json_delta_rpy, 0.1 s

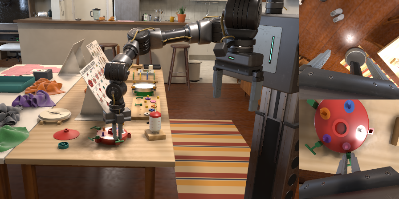R 596 -278 47, 0 0 -100, -99 15 0, 12. L 543 295 370, 0 0 -100, 0 -100 0, 110. Base. Camera 1104 793 597, -50 -81 -31, -85 52 2

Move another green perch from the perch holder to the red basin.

{"right": {"position": {"x": 0.0, "y": 0.1, "z": -1.0}, "rotation": {"roll": -0.3, "pitch": 0.0, "yaw": -0.1}, "grip": 0.24}}
